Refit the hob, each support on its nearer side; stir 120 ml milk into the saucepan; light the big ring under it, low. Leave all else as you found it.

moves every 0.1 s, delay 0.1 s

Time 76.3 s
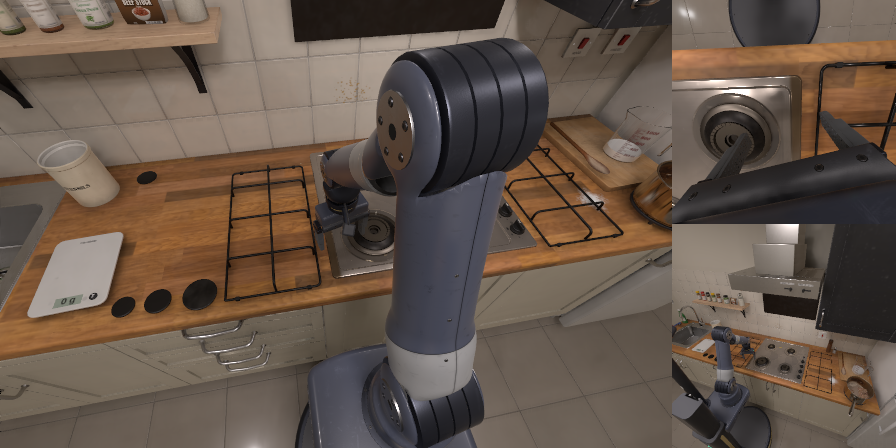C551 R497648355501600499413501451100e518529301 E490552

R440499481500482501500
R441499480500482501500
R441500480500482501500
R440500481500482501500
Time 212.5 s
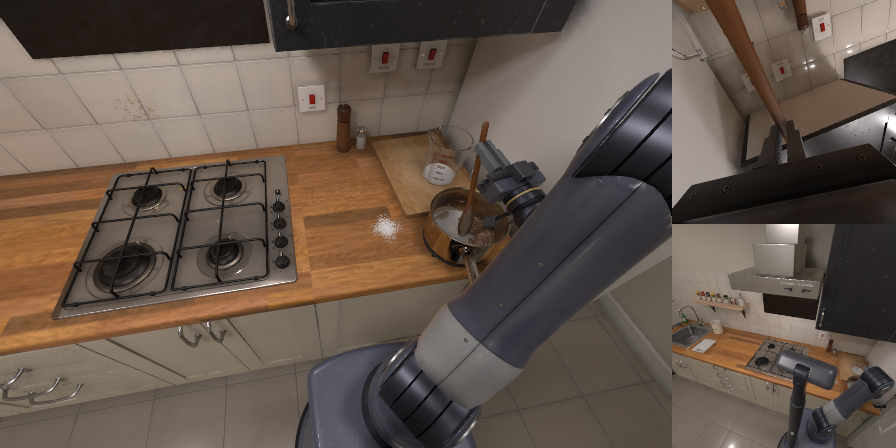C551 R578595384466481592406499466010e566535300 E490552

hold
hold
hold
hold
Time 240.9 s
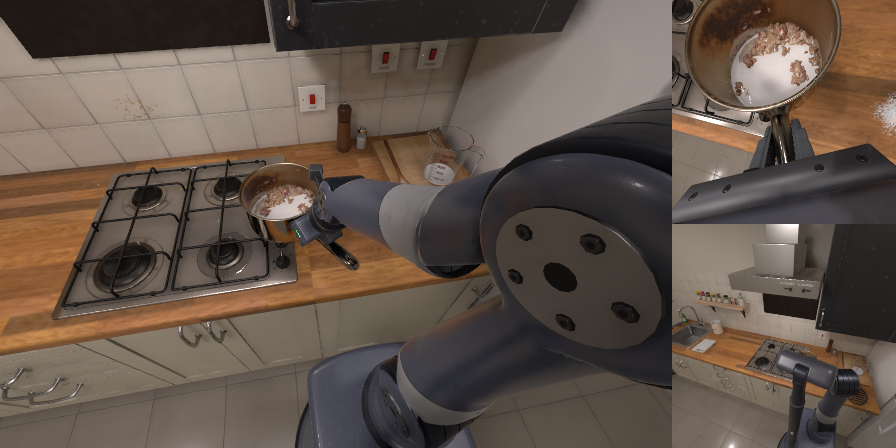C551 R480630349467587536575501566024e530523275 E490552

R446495497504490504500
R445495497504489504500
R445496497504488504500
R446496497504489505500
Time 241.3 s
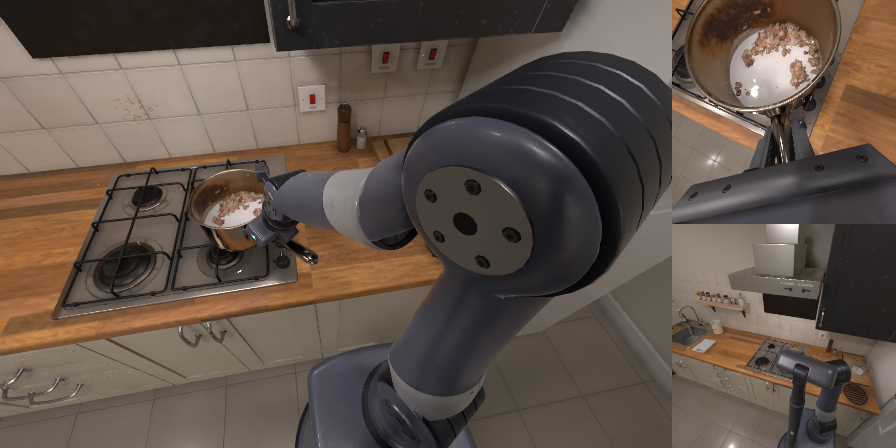C551 R459631347463588530564501577024e523524282 E490552

R446496497504489504500
R446496497503489504500
R446496497503489505500
R447495497503489505500
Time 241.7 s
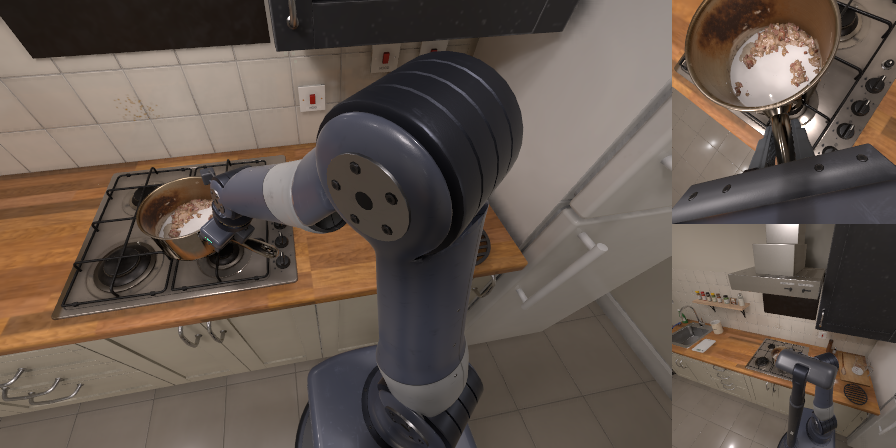C551 R433631345457588522547501588024e508529291 E490552

R446495497503489505500
R447495497503489506500
R450495498503490506500
R455495498502491505500
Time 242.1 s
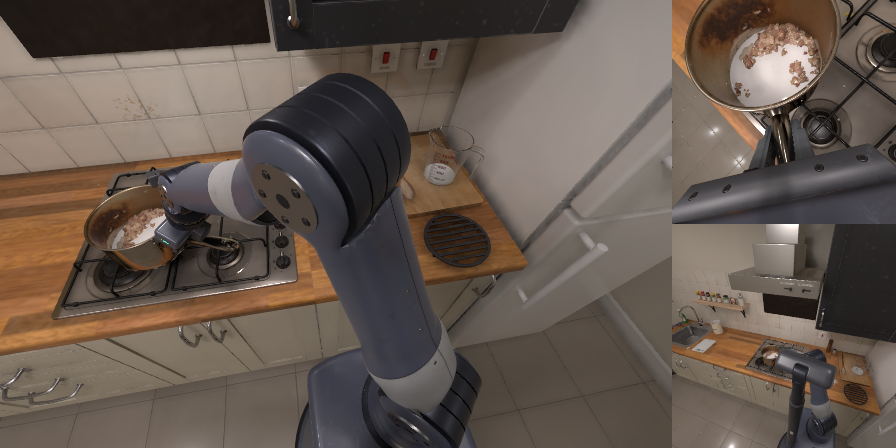C551 R411632343454588514531501595024e494536296 E490552

R463495498502493505500
R470494498502494506500
R477494499502496506500
R481494499502497506500
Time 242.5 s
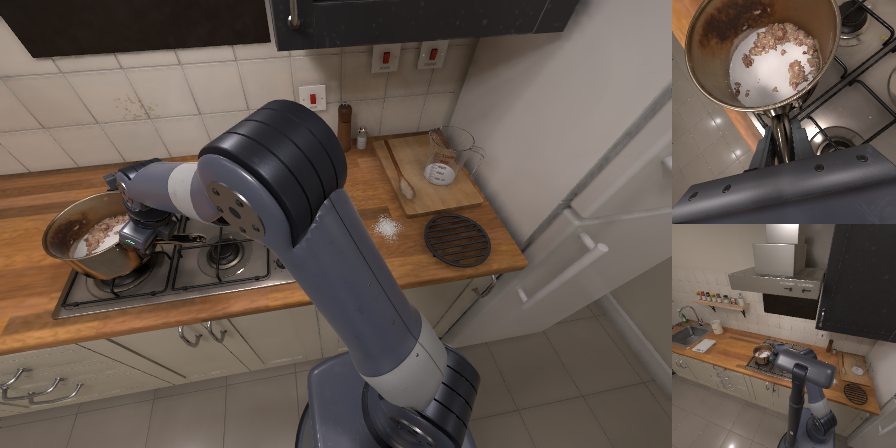C551 R397632342453588509521501598024e488540298 E490552

R490495499
R497495500501499505500
hold
R500494500501500506500
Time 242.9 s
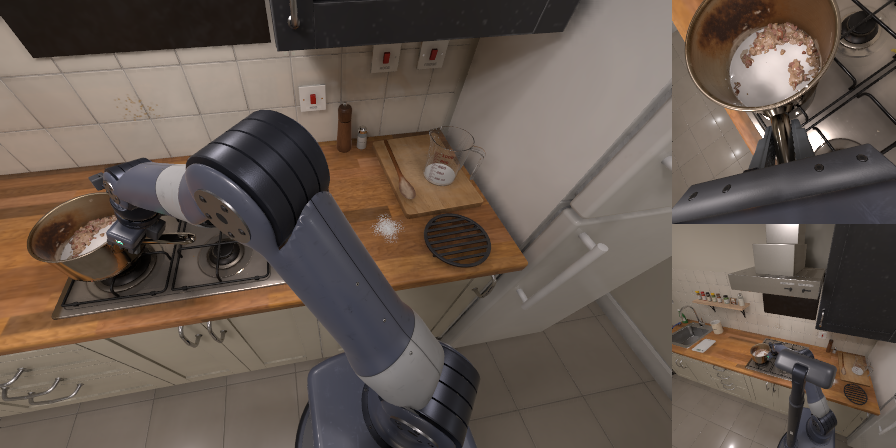C551 R392632342452588508517501598024e485543299 E490552

R500494499502500508500
hold
hold
R500495499501500505500
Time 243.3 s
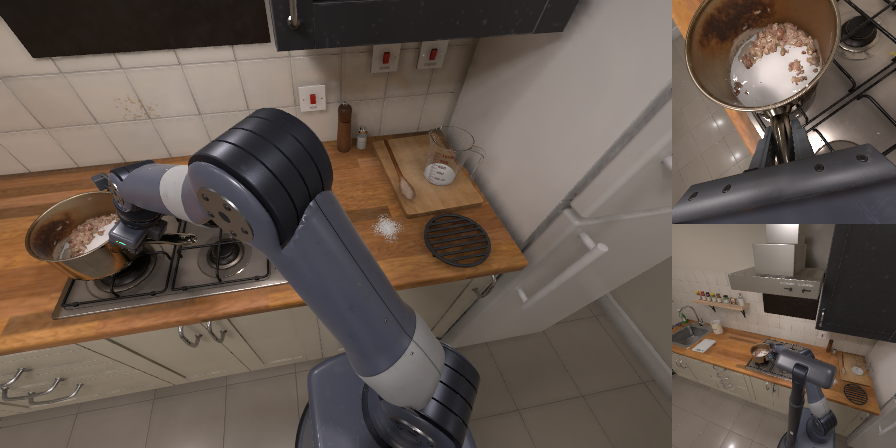C551 R392632343450586509518500598024e485542299 E490552

hold
hold
R500495499501500505500
hold
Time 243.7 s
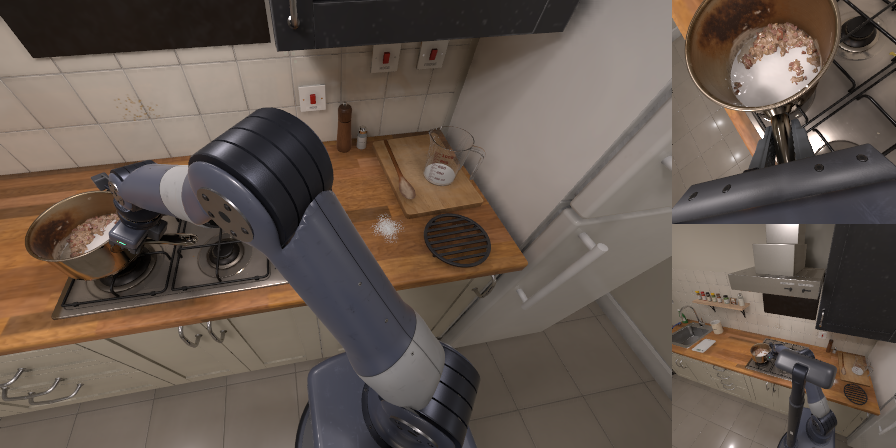C551 R392632343449586509518500598024e485542299 E490552

R500495499
hold
hold
hold
